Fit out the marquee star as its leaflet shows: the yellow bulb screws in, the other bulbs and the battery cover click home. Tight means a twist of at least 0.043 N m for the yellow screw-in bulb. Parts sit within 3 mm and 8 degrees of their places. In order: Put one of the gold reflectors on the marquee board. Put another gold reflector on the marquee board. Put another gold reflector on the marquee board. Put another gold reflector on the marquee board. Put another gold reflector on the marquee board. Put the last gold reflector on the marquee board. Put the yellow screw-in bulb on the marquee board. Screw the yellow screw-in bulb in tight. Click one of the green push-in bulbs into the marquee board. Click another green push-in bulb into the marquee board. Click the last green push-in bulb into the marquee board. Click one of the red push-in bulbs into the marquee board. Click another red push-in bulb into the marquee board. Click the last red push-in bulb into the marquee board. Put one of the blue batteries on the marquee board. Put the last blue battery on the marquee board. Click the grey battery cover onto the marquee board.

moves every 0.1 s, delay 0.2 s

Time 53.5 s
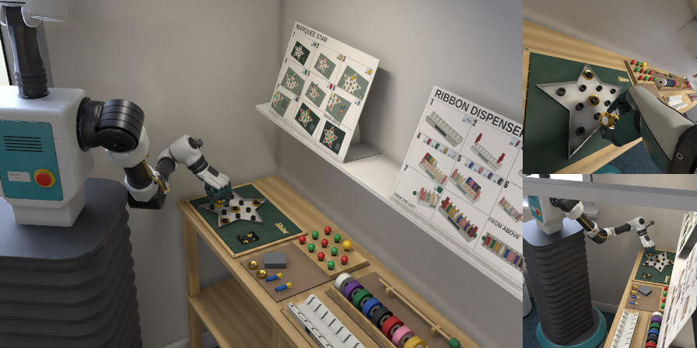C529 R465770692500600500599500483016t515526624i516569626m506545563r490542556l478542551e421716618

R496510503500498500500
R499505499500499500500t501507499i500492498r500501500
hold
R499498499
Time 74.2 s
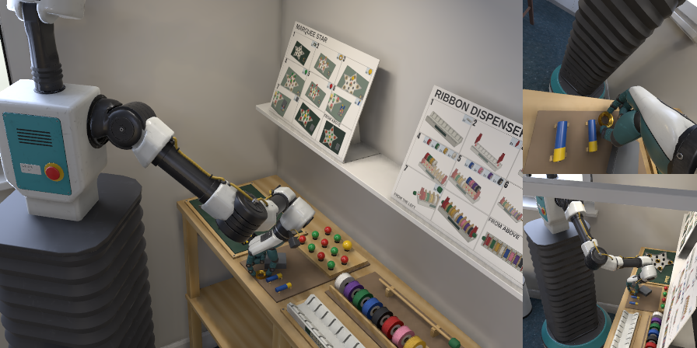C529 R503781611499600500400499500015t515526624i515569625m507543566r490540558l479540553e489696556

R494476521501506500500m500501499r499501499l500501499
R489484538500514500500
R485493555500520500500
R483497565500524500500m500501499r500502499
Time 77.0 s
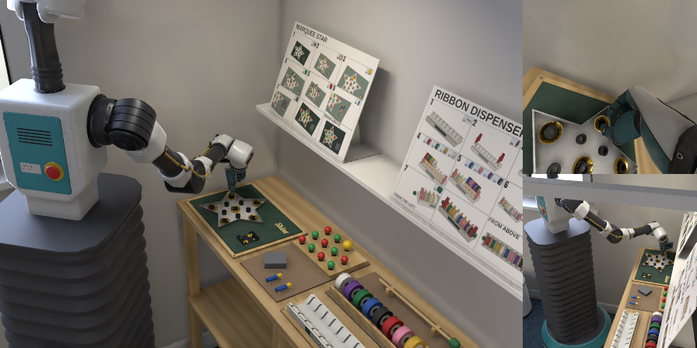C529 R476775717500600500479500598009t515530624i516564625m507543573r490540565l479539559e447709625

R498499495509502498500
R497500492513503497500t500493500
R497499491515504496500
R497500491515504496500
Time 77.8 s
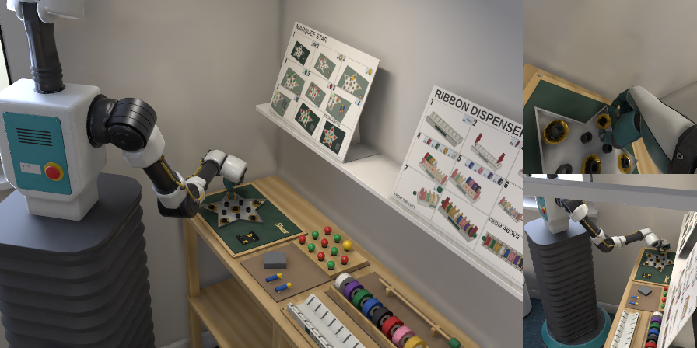C529 R475775715507597525484477596025t515519624i515574625m507543574r490540566l479539560e444720609

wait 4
R498499499
hold
hold
R499498499
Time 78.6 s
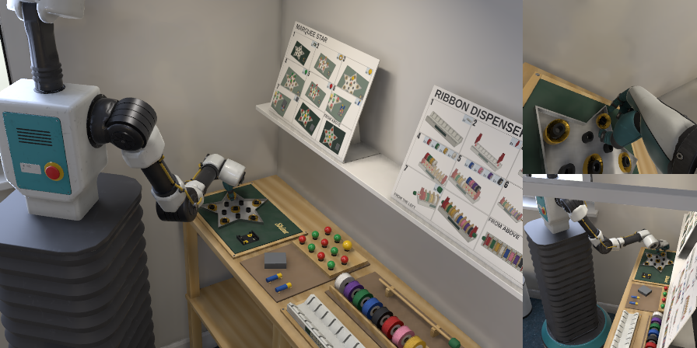C529 R475775714508596528485473595025t515519624i515574625m507543574r490540566l479539560e444721607

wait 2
R500501500t500501500i500499500
R500504501
R500505502
R499504502
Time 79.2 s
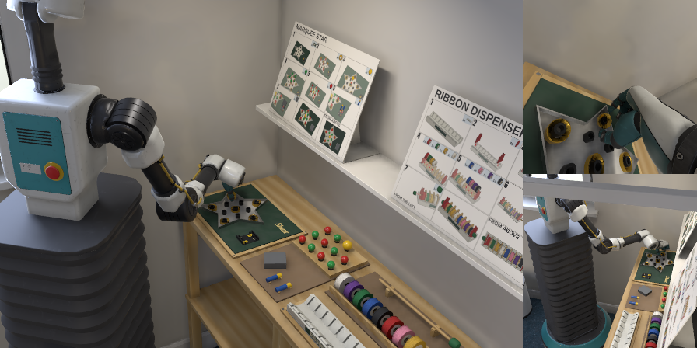C529 R475776714508596528485473595024t515520624i515574625m507543574r490540566l479539560e444721607

R499502501
R499500500
hold
Rt500505500i500495500
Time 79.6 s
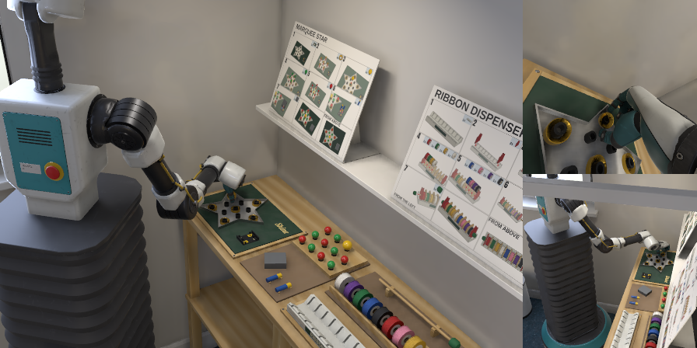C529 R475778715508596528485473595023t515520624i515574625m507543574r490540566l479539560e444720609

Rt500501500i500498500
Rt501506499i501494499m500500498r500500499l500500498
Rt501508499i501492499m500500497r500500497l501500497
Ri501492499m500500497
Rm500500497r500500497l501501497
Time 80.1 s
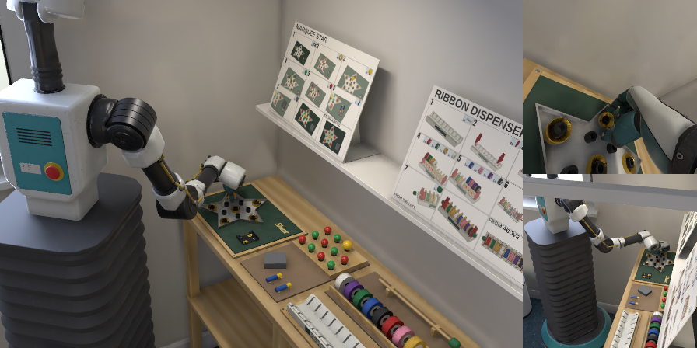C529 R475778715508596528485473595019t515523624i515571625m507543574r490540566l479539559e444720609

R499499499t500506499i500493499m500500497r500500497
Ri500494499m500500497l500500498
Rm500500497r500500497l500500498
Rm500500497r500501498l500501498
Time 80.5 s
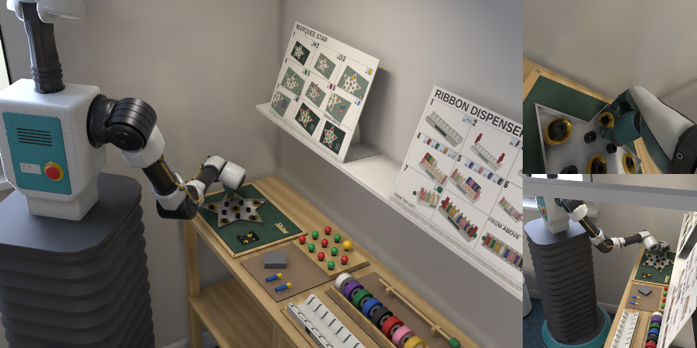C529 R475778715508596528485473595015t515526624i516568625m507543570r490540562l479540556e444720609

hold
hold
R499498499m500501499r500501499
R499496500500499500500
R500495501495498501500
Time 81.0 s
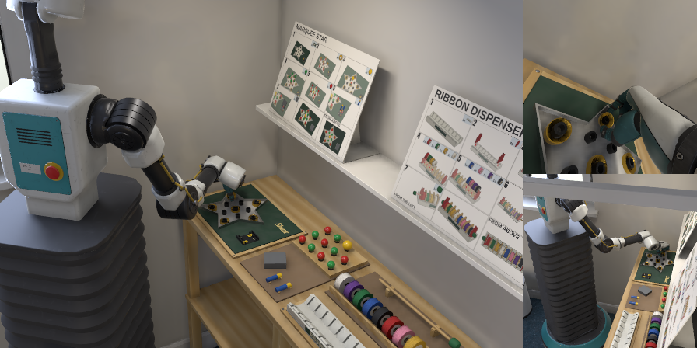C529 R475778715508596528485473595015t515526624i515568625m507543566r490541559l479541553e444720609

R501495503490498502500t500505499i501492498
R501495504487497503500t500505499m500500499r499501499l500501499
R500494505486497503500r499501498
R500494505485496503500t500505499
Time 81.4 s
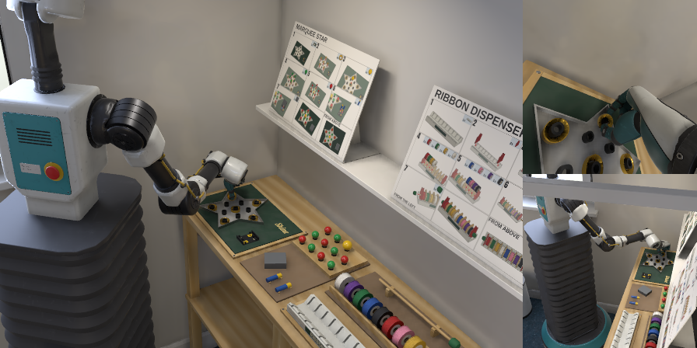C529 R476777716505598520483481597011t515529623i515565625m507544565r490542558l479541553e445719612

R499494504487497503500m500501499l500500499
R499495502491498502500t500504499i500496499
Ri500497500
Rt500501500i500499500m500499502r500500501l501499501
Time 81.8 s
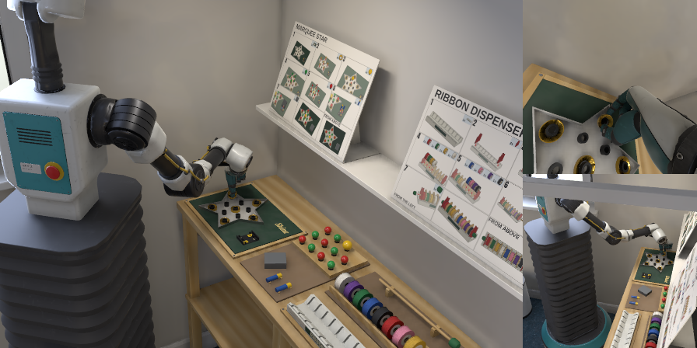C529 R476776717500600502479498598011t515529624i515564624m507545564r490542557l478542552e447711623

R499497499m500499503r500500502l501499502
Rm500499503r500499503
Rm500500502l500500502
Rm500500502
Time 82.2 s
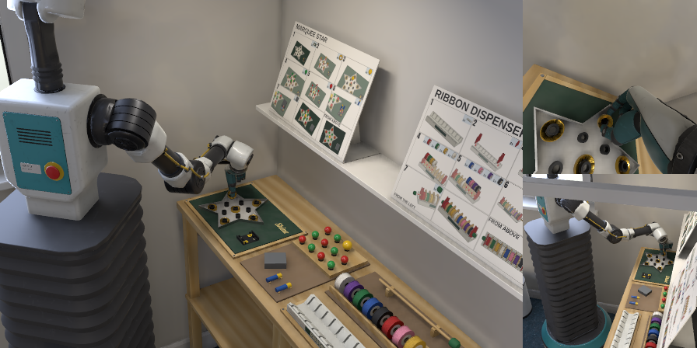C529 R476776717500600500479500598011t515529624i515565625m507544566r490542558l479541553e447709625

R499498500r500500501
R499498501
hold
R498499501
R498500499
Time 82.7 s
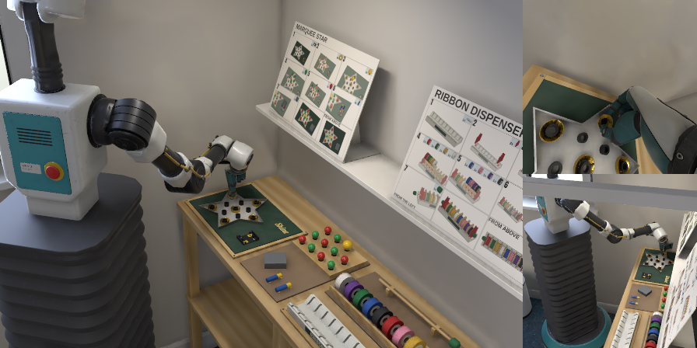C529 R476776717500600500479500598011t515528624i515565625m507544568r490541560l478541554e447709625

R499500499
hold
hold
hold
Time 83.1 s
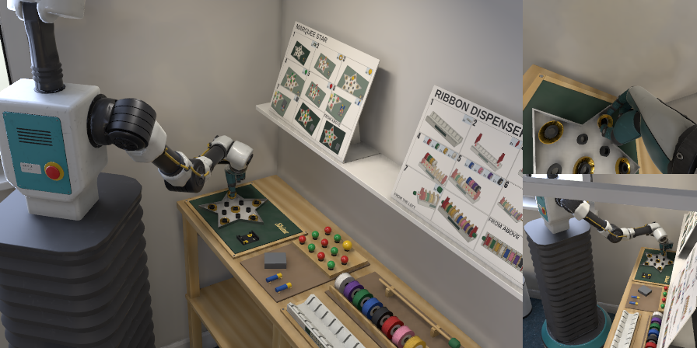C529 R475776717500600500479500598011t515528624i515565625m507544568r490541560l478541554e447709626

R499501499
R499503499
R498503500
R498502500
R498503499t500503500i500498500
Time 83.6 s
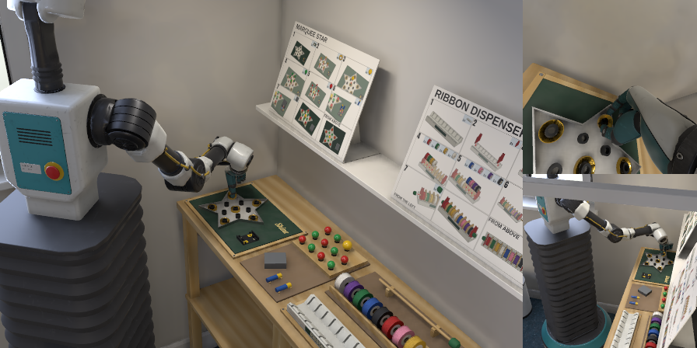C529 R476777717500600500479500598011t515528624i515565625m507544568r490541560l478541554e447708626

R499502499t500502500
Rt500501500i500499500
Rt500499500i500501500
Rt500496500i500504500
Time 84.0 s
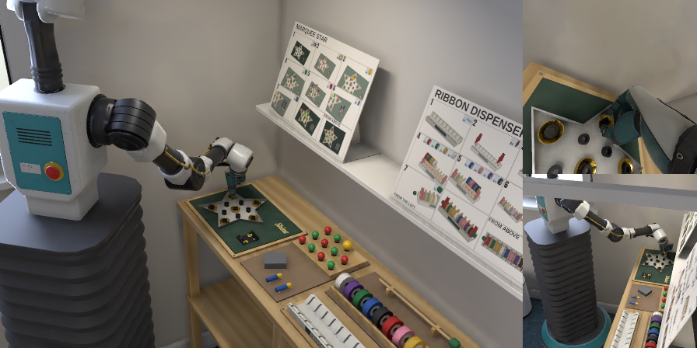C529 R476778718500600500479500598011t515528624i515565625m507544568r490541560l478541554e447708627

Rt500494500i500506500
Rt500494500m500500501r500500501l500500501
Ri500503500m500500502r500500502l500500502
Ri500502500m500500504
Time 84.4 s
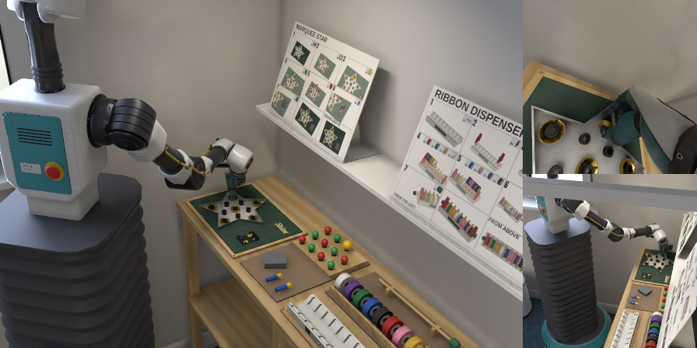C529 R476779718500600500479500598016t515525624i515568625m507544568r490541560l478541554e447708627

Ri500502500m499500505r500500502l500500502
Rr500500502
Rr500500502
Rm500500501r500500502l501500501
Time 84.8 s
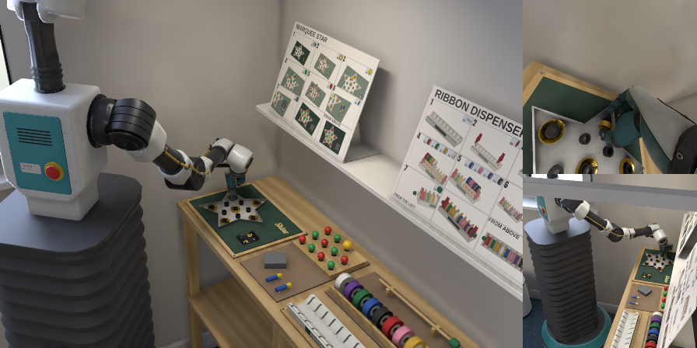C529 R475779717500600500479500598021t515522624i515571625m507544572r490541562l478541556e447708627

hold
Rr500499501
R499498498t501498500i500501500r500499501l500499501
R500498496
R500496495
R499492496l501499501
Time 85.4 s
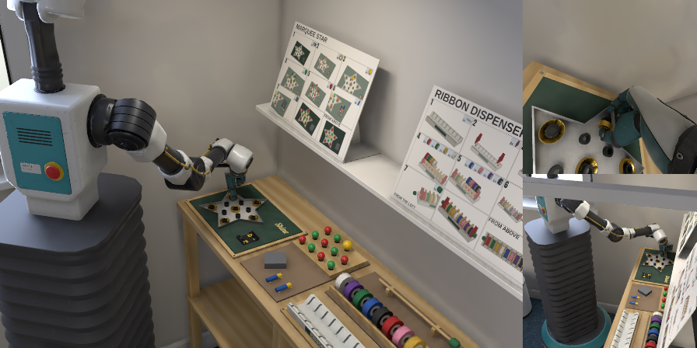C529 R475779717500600500479500598023t515521624i515573625m506544574r490540565l478540558e447708627

R499487498
R499482499
R499483499501501500500
R499488499502503500500
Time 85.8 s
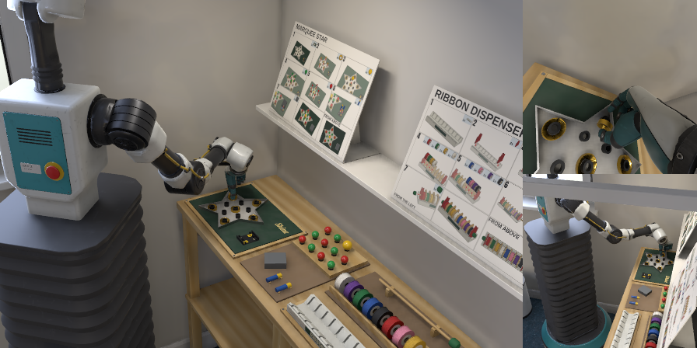C529 R476776716500600500479500598024t515520624i515573625m506544574r490540566l479539560e447710624

R499493498503506500500
R499494498505510501500
R498495496507515502500
R499494496509519502500
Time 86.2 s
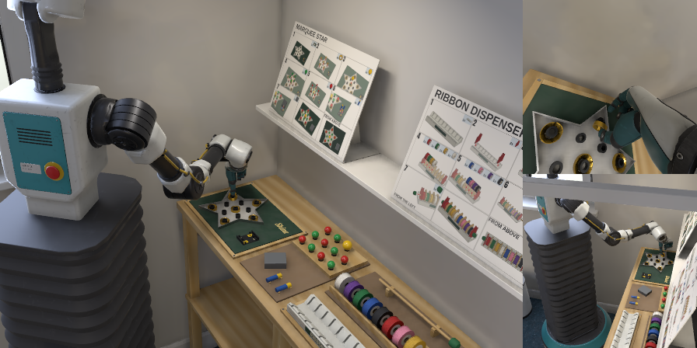C529 R476772716500600503484497599024t515520624i515573625m506544574r490540566l479539560e447712621

R499494496510523503500
R499494496512526505500
R499494495513529507500
R500495494514531508500
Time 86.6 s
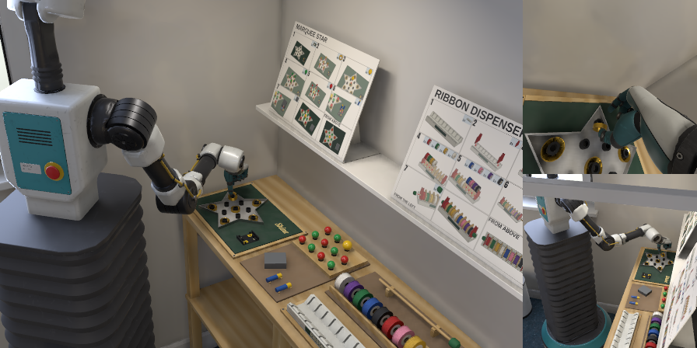C529 R476770715498599515512485598024t515520624i515573625m506544574r490540566l479539560e443719613

R499496495514531510500
R499498495513529511500
R499499496513528512500
R499500495512527513500
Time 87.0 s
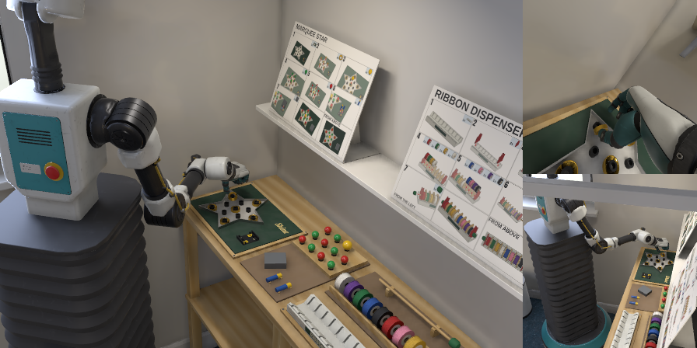C529 R476769714497594534553473581024t515520624i515573625m506544574r490540566l479539560e436724605

R499500496513527515500
R500502496512527516500
R500503496510526517500
R500502497506523515500
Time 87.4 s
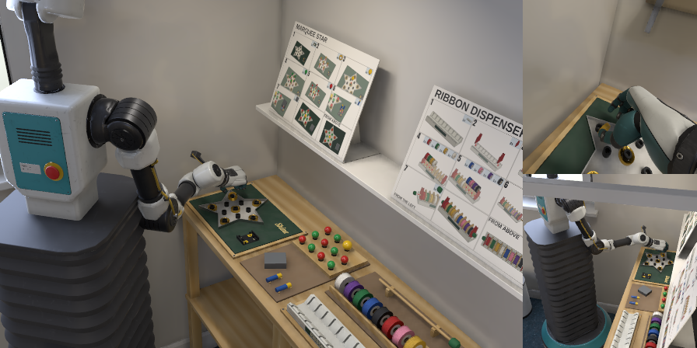C529 R476769713495586550583475550024t515520624i515573625m506544574r490540566l479539560e431725602

R500501497502521514500
R500501498500517511500
R499502499499514510500
R499502499499510507500
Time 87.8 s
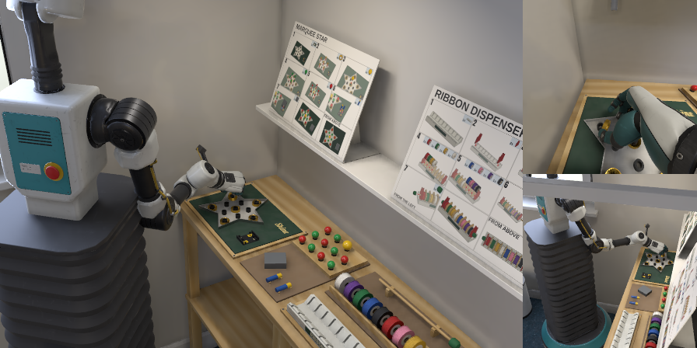C529 R477771712495582558597491521024t515520624i515573625m506544574r490540566l479539560e429725603

R499501499499506504500
R499500499500503502500
hold
R499498499500500500500
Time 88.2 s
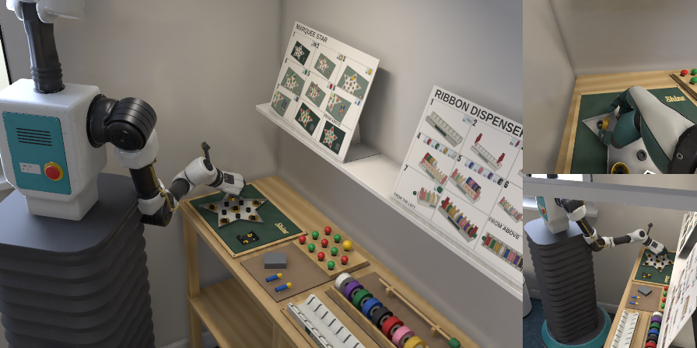C529 R477772712495582557600500509024t515520624i515573625m506544574r490540566l479539560e427724606

hold
hold
R499499500
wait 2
R500504501
R500509502
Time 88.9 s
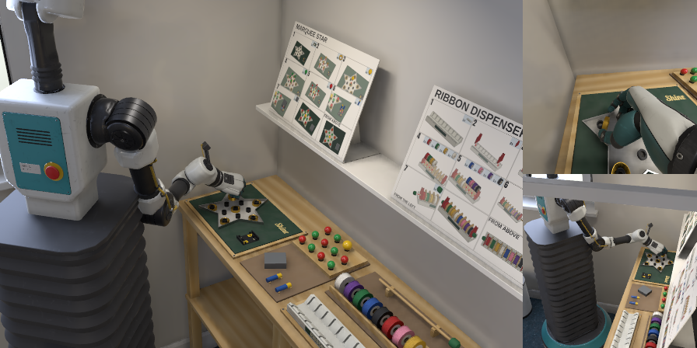C529 R477772712495582558600500508024t515520624i515573625m506544574r490540566l479539560e427724607

R500511502
R499509501
R499506500
R499503500
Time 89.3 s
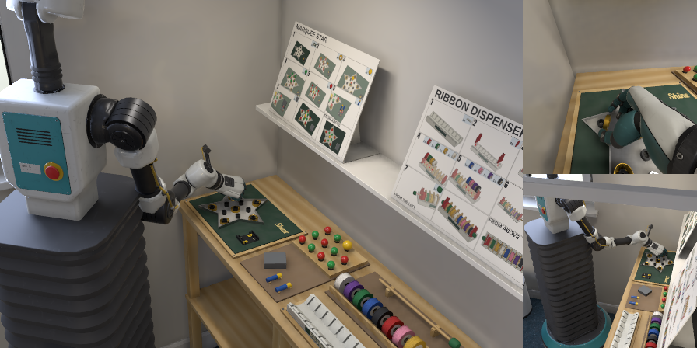C529 R477776713495582557600500508024t515520624i515573625m506544574r490540566l479539560e428723608

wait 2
Rt499500500
Rt500510500i500491500
Rt500504500i500497500
Rt500508499i500493499m500500497r500500497l500500498
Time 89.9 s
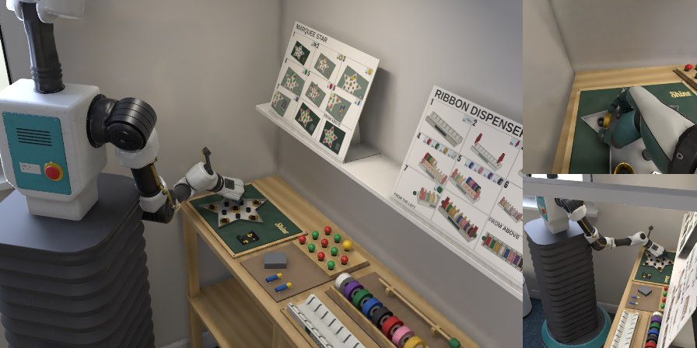C529 R477778713495582558600500508024t516520624i515573625m506544574r490540566l479539560e429723609

Rt500509498i501492498l501500497
Ri501491498m500500497r500500497
Rm500500497r500500497l501501497
Rt501508498m500500497r500500497
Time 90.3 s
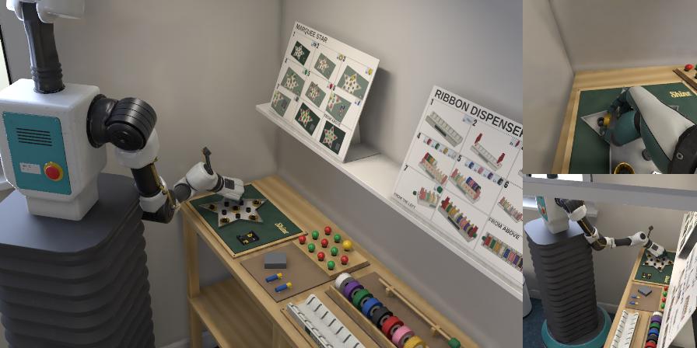C529 R477778713495582558600500508016t515525624i515569625m506544572r490540564l479539558e429723609

Rt501509498m500500497l500500498
Rm500500497r500500497l500500498
hold
R499496499i501491498m500500497r500501497l500501498
R499494499
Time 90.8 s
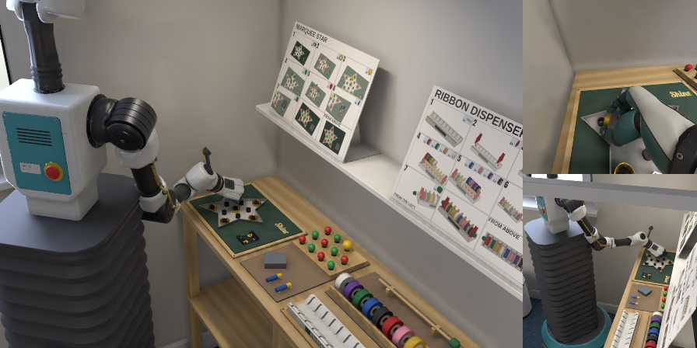C529 R477778713495582558600500508015t515526624i516568625m506544567r490540560l479539554e429723609

R499491499
R499489499m500501498r500501499l500501499
R499487499
R499487499
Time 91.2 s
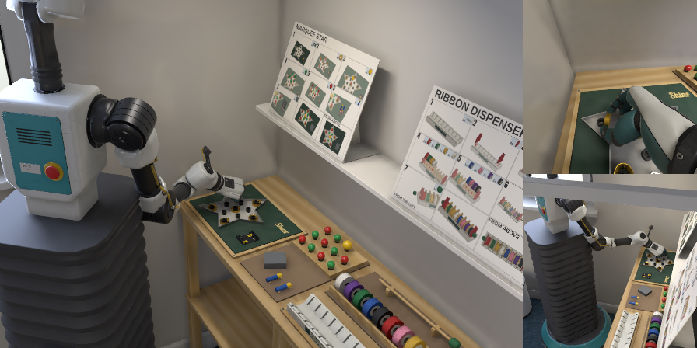C529 R477776713495582558600500508015t515526624i515568625m506544564r490541557l479540552e428723608

R499487499r499501499l500501499
R499488499
R499491500
R499494500
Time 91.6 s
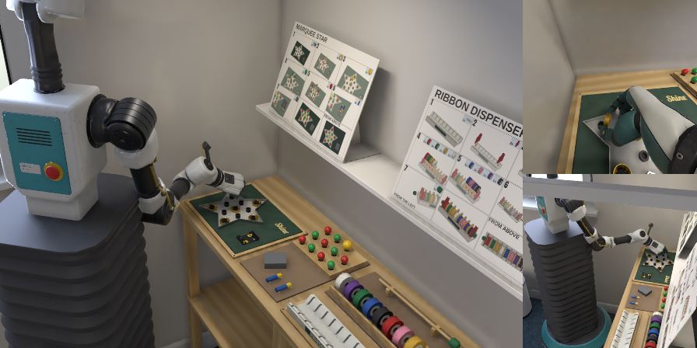C529 R477772713495582558600500508016t515526624i515568625m506545563r490542557l478541551e428723607

hold
hold
hold
R500498499498499500500
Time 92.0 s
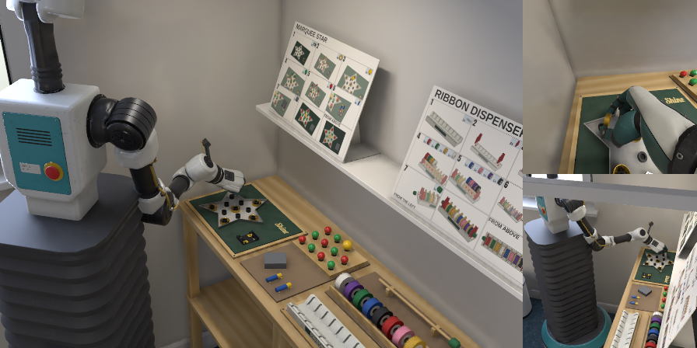C529 R477770713495582558600500508016t515526624i515568625m506545563r490542556l478542551e427723607

R501497497497499500500
R503496496496498499500
R505497493494496499500
R507496491491493498500
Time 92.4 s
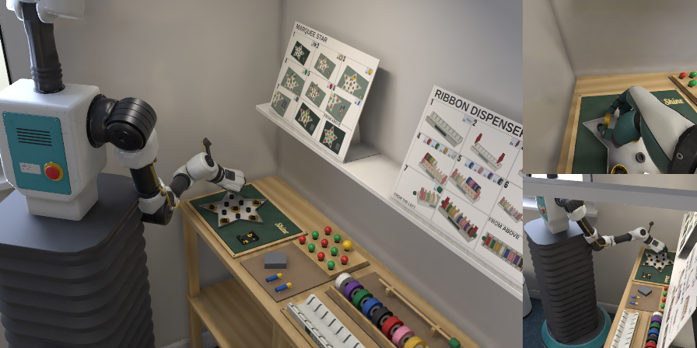C529 R477769712494583555600500510016t515526624i515568625m506545563r490542556l478542551e428723607

R508495490489492498500
R510494488487491498500
R512494486485490497500
R514494484483488495500
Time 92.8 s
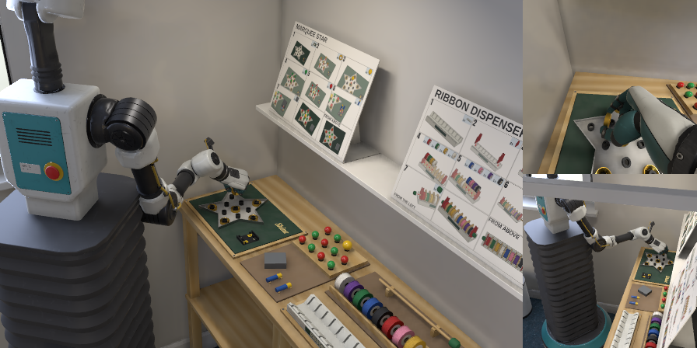C529 R480769708492590544598500519016t515526624i515568625m506545563r490542556l478542551e430723607

R514495484482487494500
R515495482481486493500
R515496481481486492500
R516498480481485491500
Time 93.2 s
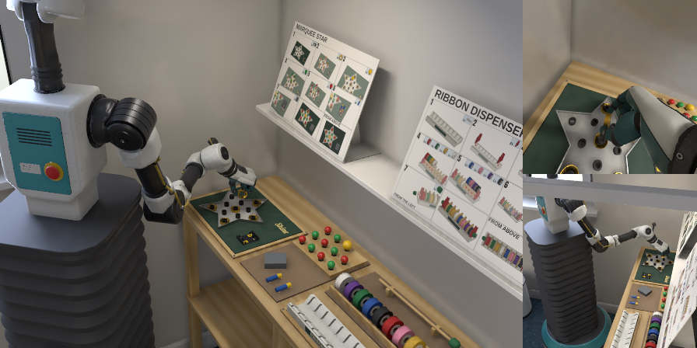C529 R486768701493598521594500535016t515526624i515568625m506545563r490542556l478542551e435723607

R515501480480485490500
R515503479480485488500
R515504479481485487500
R515506479483485486500
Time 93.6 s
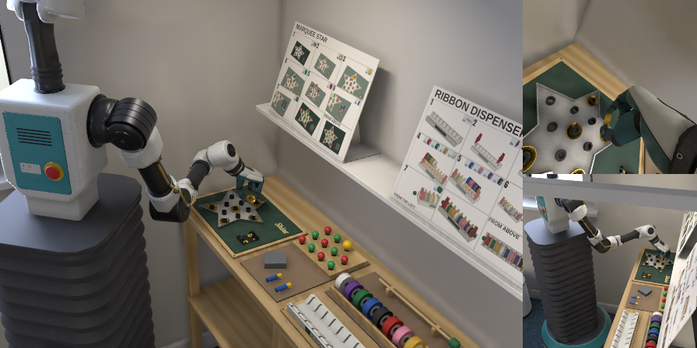C529 R493768692504600494585500553016t515526624i515568625m506545563r490542556l478542551e439722608

R514507480484485486500
R513508480485486486500
R512509480487487486500
R511510481488487486500
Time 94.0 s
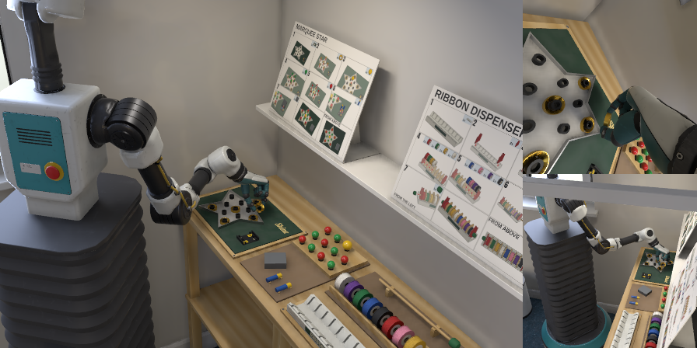C529 R500771684525593474572500570016t515526624i515568625m506545563r490542556l478542551e440723606

R510509483490488487500
R508508485491490489500
R507507487493491490500
R506506490495493491500
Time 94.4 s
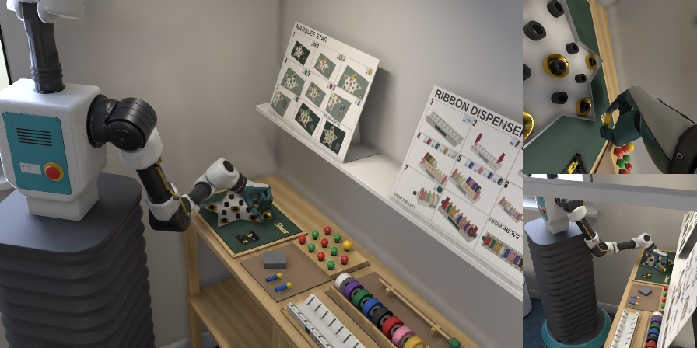C529 R506775676547582466559500581016t515526624i515568625m506545563r490542556l478542551e440725600

R505505491496494493500
R503502494497496495500
R501501496498497497500
R500503498
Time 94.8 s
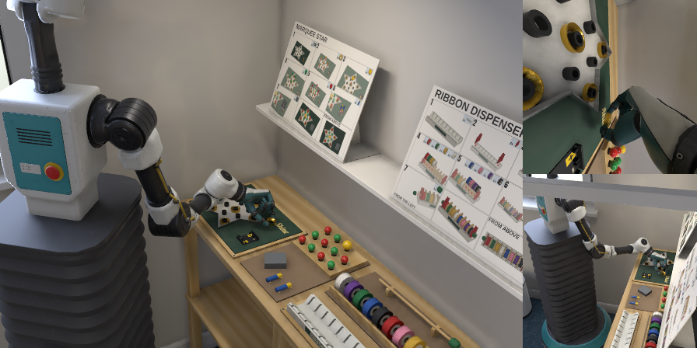C529 R509777672558573465551500586016t515526624i515568625m506545563r490542556l478542551e440726596

R499504499
R499504500
R499503500
R499502500
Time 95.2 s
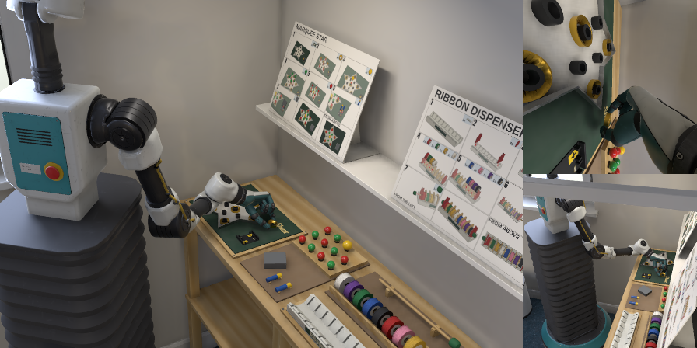C529 R509779672560572465550501587016t515526624i515568625m506545563r490542556l478542551e440726595

R499501499t501506499i500494499r500501500
Rt500502500i500498500r500501500
Rt500499500i500501500r500499500
R499499500t500497500i501503500r500499500
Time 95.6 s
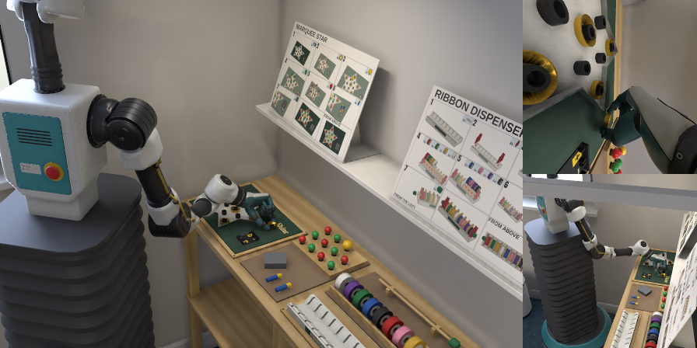C529 R509780672560572465550500587016t515526624i515569625m506545563r490543556l478542551e440726595

Rt500497500
Ri500502500
Rt500497500m500499504r500500503l500498503
Ri499501500m500499506r500499503l500499503
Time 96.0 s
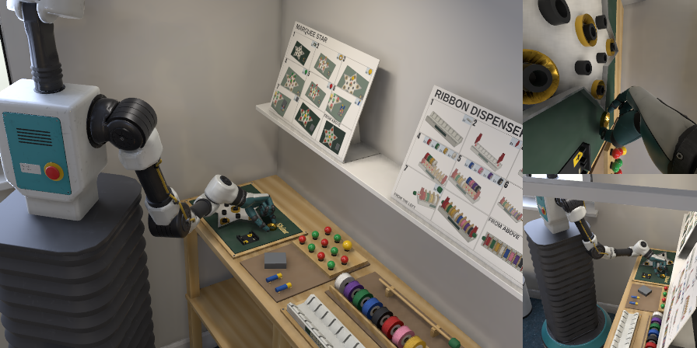C529 R509780672560572465550501587020t515523624i516572625m506545563r490542556l478542551e440726595

Ri500501500m500500506r500499507l501498506
Ri500501500m500500506l501500504
Rm500500505l500500503
Ri500501500m500499504r500500502l500500502
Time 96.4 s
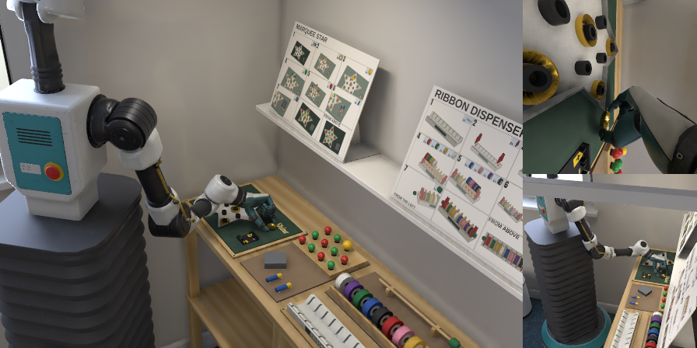C529 R509780672560572465550500587023t515521624i515573625m506544569r490541561l478540555e440726595

Rt500499500m500500502r500500502
Rm500500501r500500502
R499496500m500500501l501500501
R499492500
R499488499l500499501
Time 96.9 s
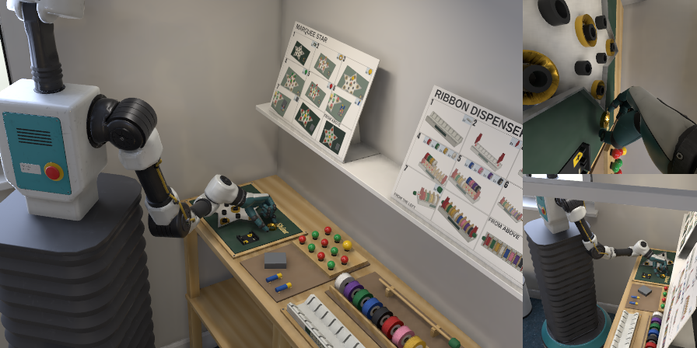C529 R509780672560572465550500587024t515520624i515574625m506544574r490541565l478540558e440726595

R499484499l500499501
R500483499502500502500t500499500i500501500
R501485499504500506500
R502488499507501511500
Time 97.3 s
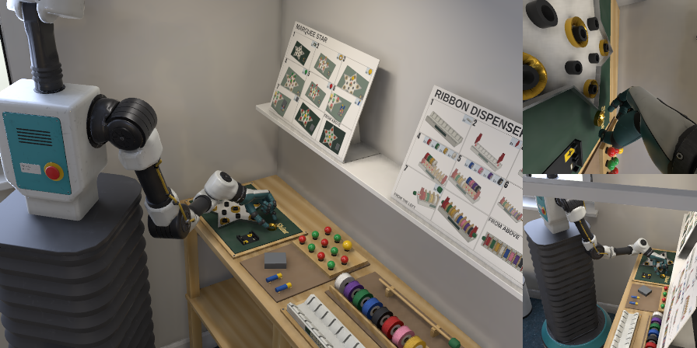C529 R509776672560572466549500587024t515520624i515574625m506543574r490541566l478539560e440726594

R502488498509501516500
R503489497512500521500
R504493496514500525500
R505499495515500527500
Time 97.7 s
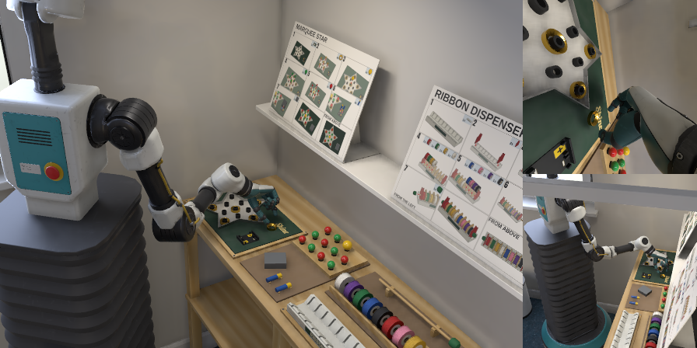C529 R510772671546585473550500587025t515519624i515575625m506543574r490541566l478539560e444726591

R503504496514500526500
R502506497513500522500
R501505499510500517500
R501503499507500512500
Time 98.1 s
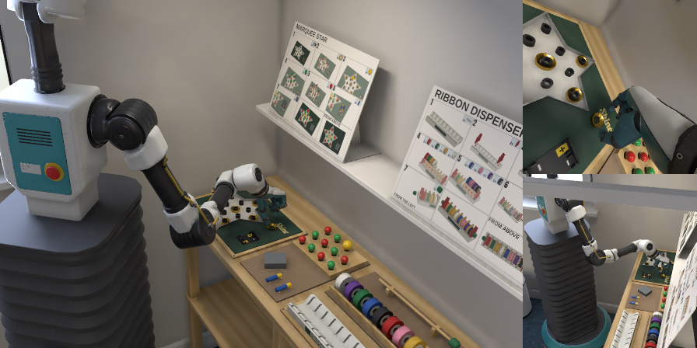C529 R510773671514599491550500587025t515519624i515575625m506543574r490541566l478539560e457723581

hold
hold
hold
R499503500
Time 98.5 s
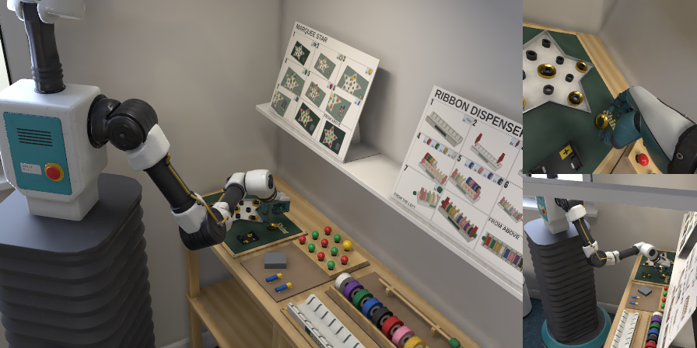C529 R511775671500600500550500587025t515519624i515575625m506543574r490541566l478539560e464720577

R499507501500500501500
R499509501
R500509501
R500508500
R499506500
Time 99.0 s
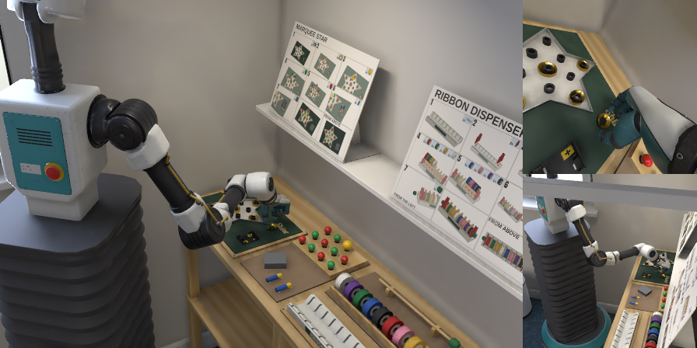C529 R510777671499600500550501587025t515519624i515575625m506543574r490541566l478539560e463721578

hold
hold
hold
Rt500510500i500489500
